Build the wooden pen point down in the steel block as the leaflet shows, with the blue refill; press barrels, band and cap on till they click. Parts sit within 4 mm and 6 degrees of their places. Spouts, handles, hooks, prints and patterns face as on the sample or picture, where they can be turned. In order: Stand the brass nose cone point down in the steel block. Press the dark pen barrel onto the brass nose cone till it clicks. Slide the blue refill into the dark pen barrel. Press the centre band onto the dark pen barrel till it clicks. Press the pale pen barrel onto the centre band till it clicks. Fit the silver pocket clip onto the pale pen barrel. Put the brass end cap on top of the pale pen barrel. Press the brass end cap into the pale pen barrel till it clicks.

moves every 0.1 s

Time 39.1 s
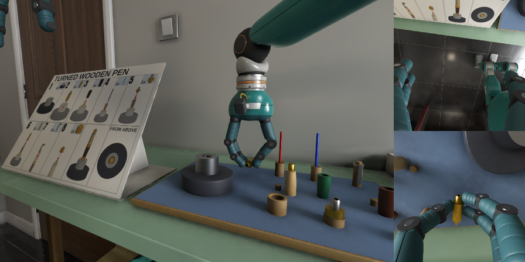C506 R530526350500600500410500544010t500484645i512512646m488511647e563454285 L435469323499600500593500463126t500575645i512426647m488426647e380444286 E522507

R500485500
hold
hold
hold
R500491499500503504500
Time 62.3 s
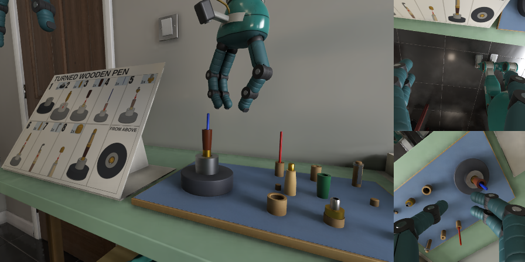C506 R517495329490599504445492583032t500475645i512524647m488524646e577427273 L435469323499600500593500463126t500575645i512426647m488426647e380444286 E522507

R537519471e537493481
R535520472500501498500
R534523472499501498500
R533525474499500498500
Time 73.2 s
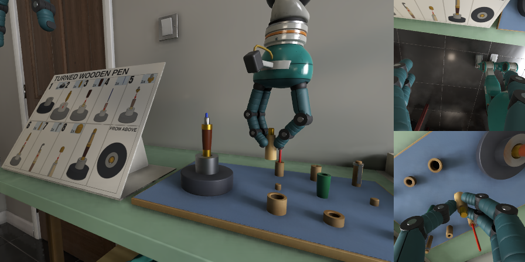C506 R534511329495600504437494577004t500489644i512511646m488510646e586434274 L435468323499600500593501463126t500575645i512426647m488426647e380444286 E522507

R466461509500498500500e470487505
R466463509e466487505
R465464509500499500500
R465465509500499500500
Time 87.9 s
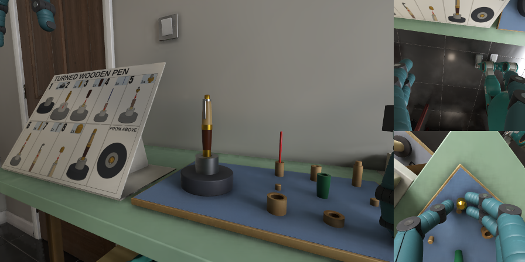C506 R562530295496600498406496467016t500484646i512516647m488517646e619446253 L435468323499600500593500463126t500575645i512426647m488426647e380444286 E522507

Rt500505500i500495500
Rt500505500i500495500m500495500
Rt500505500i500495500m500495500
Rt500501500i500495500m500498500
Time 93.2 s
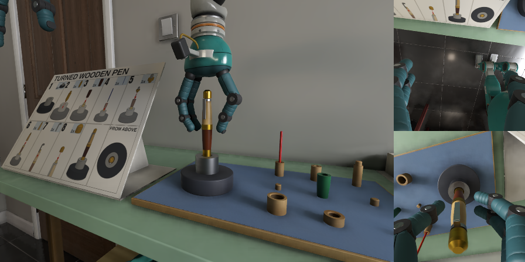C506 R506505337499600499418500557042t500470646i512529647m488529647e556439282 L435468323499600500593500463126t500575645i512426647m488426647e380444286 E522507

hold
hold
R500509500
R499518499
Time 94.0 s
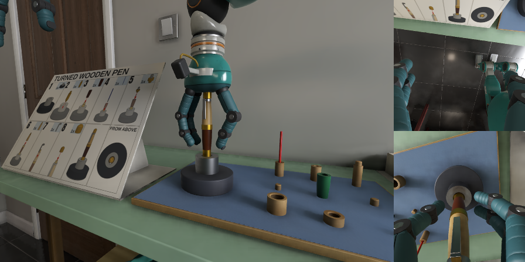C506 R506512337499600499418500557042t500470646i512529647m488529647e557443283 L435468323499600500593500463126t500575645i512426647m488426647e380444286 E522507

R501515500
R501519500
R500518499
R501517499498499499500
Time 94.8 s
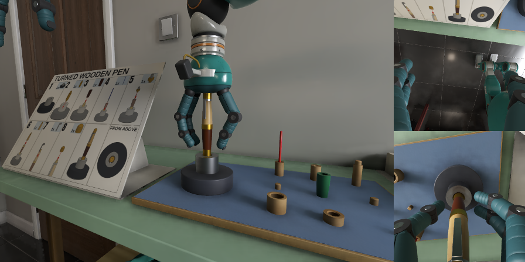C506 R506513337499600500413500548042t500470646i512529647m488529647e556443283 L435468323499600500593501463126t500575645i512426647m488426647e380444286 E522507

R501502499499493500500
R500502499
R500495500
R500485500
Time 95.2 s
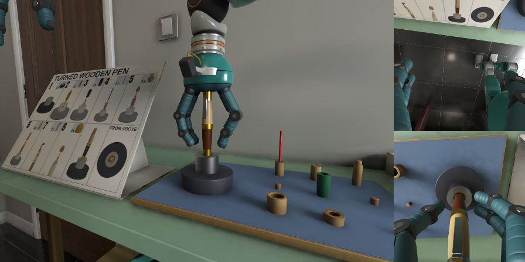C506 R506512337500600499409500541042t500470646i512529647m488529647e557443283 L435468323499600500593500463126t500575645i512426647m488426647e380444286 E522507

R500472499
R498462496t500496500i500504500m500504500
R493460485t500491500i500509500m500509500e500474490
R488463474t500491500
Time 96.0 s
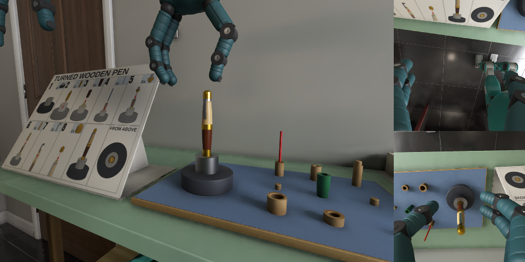C506 R499484320500600499409500541059t500461646i512537647m488538647e558424275 L435468323499600500593500463126t500575645i512426647m488426647e380444286 E522507

R495492489
hold
R500500500
hold
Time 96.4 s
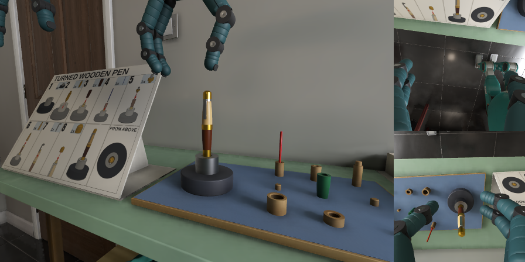C506 R498482317500600499409500541060t500461646i512538647m488538647e558422274 L435468323499600500593500463126t500575645i512426647m488426647e380444286 E522507

hold
hold
hold
hold
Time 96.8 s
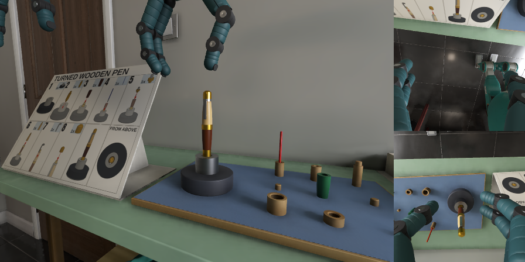C506 R498482317500600499409500541060t500461646i512538647m488538647e558422274 L435468323499600500593500463126t500575645i512426647m488426647e380444286 E522507

hold
hold
hold
hold
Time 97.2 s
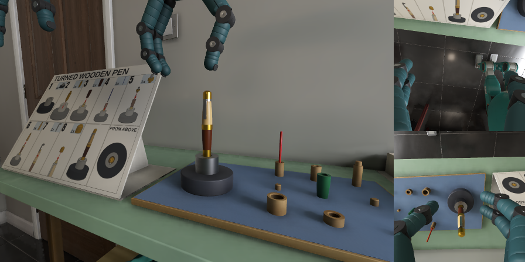C506 R498482317500600499409500541060t500461646i512538647m488538647e558422274 L435468323499600500593500463126t500575645i512426647m488426647e380444286 E522507

done
